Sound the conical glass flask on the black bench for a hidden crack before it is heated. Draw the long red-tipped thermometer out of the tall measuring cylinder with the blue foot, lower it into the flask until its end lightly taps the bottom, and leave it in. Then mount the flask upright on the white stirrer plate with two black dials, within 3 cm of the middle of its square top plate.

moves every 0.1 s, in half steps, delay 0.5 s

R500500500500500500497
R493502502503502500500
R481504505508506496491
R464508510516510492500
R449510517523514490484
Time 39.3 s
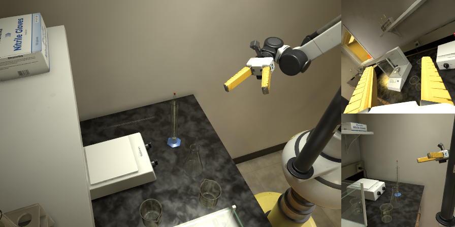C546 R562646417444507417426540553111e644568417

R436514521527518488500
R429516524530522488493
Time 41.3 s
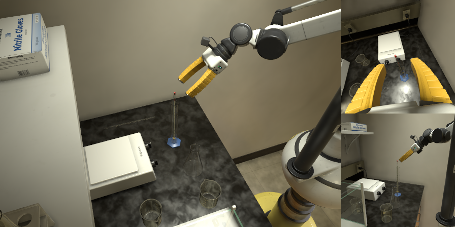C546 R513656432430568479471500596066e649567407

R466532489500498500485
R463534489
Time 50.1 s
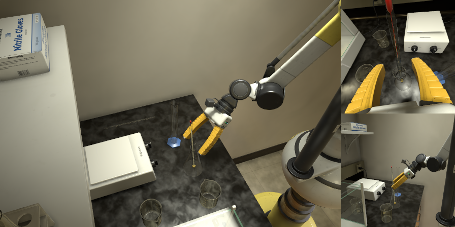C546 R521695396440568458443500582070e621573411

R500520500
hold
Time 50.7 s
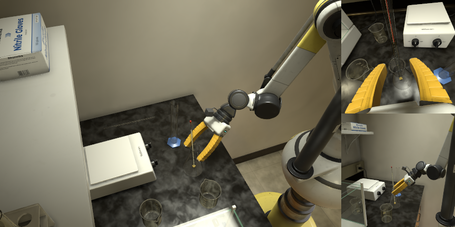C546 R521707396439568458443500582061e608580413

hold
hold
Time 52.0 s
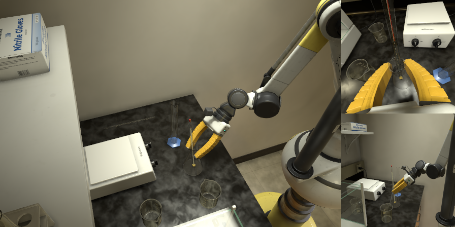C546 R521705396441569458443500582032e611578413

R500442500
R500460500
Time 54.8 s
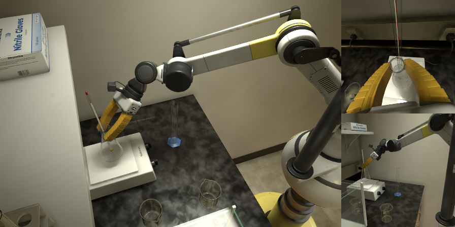C546 R442675392441569458442500582032e585599410

hold
hold
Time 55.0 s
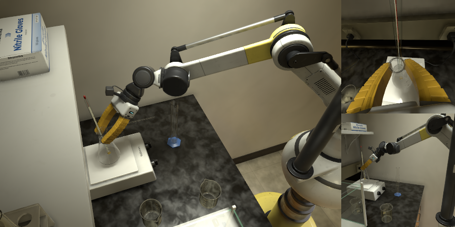C546 R440680392440568458443500582032e583601410

R499502502500500500530
hold
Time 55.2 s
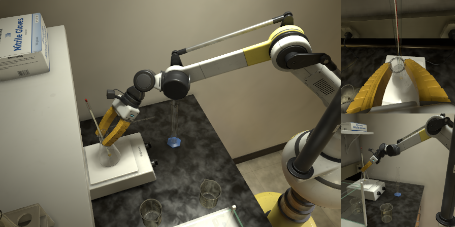C546 R440682392440568458443500582032e583602410

hold
hold
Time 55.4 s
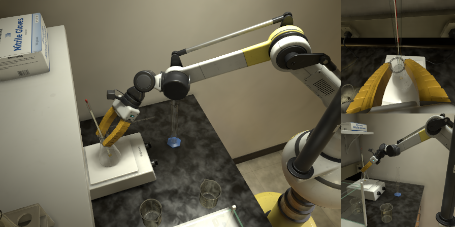C546 R441682392440568458443500582032e583602410

R500502500
hold
R503498500
R510488507
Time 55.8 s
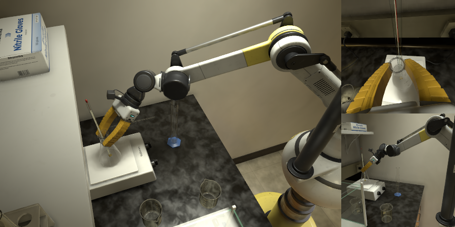C546 R441682392440568458443500582032e582602410

R521476516500500500509
R538456526
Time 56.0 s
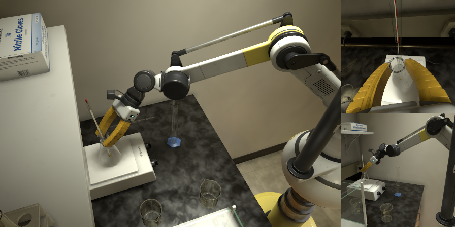C546 R440683393440568458443500582058e582602410

R552442535500500500507
R556436538
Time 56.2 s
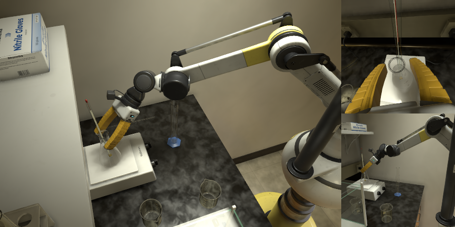C546 R441683392440568458443500582061e583602410

R553440536
R541452529
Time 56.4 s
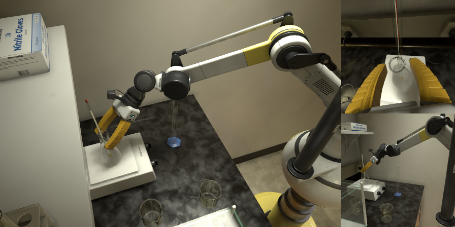C546 R442681393440568458443500582066e584600411

R528468519
R513486510
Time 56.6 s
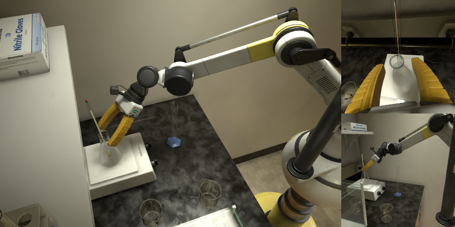C546 R445678395440568458443500582070e587597411

R505496504500500500503
R500500500
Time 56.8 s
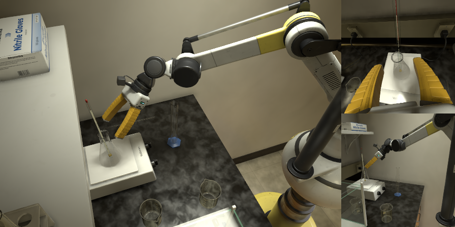C546 R451671399440568458443500582077e592592412

hold
hold
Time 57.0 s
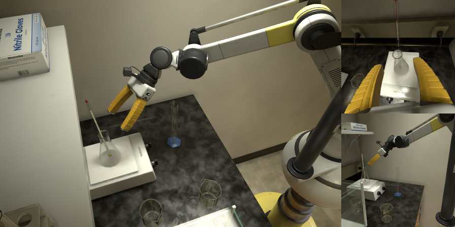C546 R455666403440568458443500582077e597587413

hold
hold
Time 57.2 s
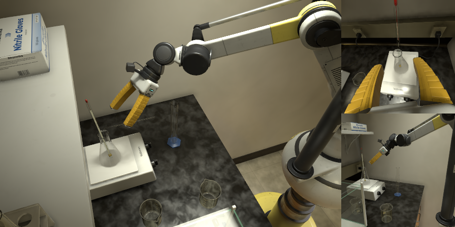C546 R457664404440568458443500582077e599586413

hold
hold
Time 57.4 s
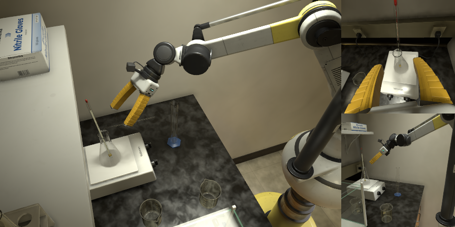C546 R457664404440568458443500582079e599586413

hold
hold
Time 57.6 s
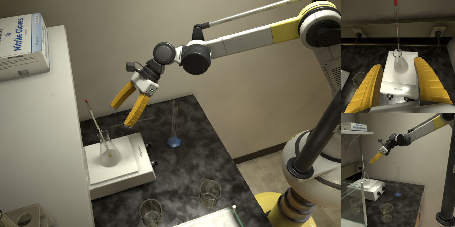C546 R457664404440568458443500582081e599586413

hold
hold
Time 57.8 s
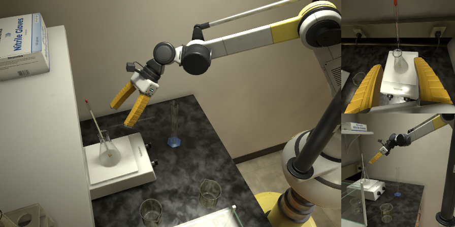C546 R457664404440568458443500582081e599586413

hold
hold
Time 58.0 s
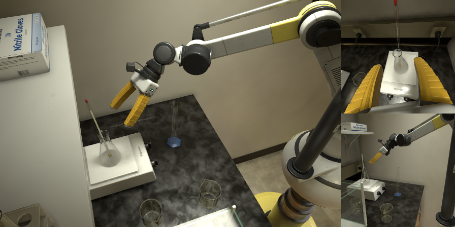C546 R457664404440568458443500582081e599586413

hold
hold
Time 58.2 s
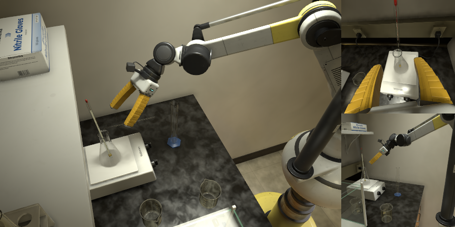C546 R457664404440568458443500582081e599586413

done
